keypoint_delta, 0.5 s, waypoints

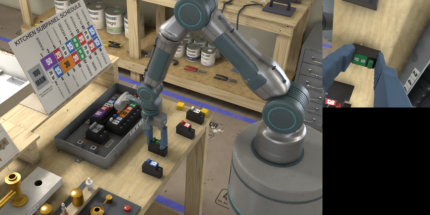R -41 1152 1253, 0 100 1, -87 -1 49, 45. Base. Camera 2065, 0 62 79, 100 0 0

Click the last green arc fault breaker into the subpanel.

R483426532504499522497499476 B500500500
